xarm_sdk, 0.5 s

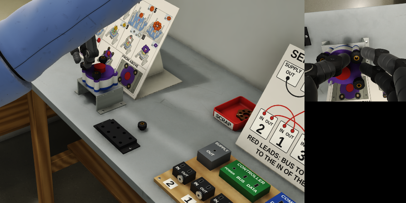R 590 9 134, 0 0 -100, 26 97 0, 16, tips 0 -20 176, 15 19 178, -15 19 178. Camera -158 -977 832, 60 57 -56, 71 -70 5
arm.set_servo_cartesian([590.2, 9.3, 133.7, 179.7, 0.1, 165.1])
arm.set_gripper_position(92)
arm.move_thumb(0.0, -20.3, 176.5)
arm.move_index(15.2, 18.7, 177.9)
arm.move_middle(-15.2, 18.6, 177.8)

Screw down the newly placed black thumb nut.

arm.set_servo_cartesian([593.1, 9.4, 134.1, 180.1, 0.4, 218.7])
arm.set_gripper_position(91)
arm.move_thumb(0.0, -19.9, 176.4)
arm.move_index(15.2, 18.2, 177.8)
arm.move_middle(-15.2, 18.8, 177.8)
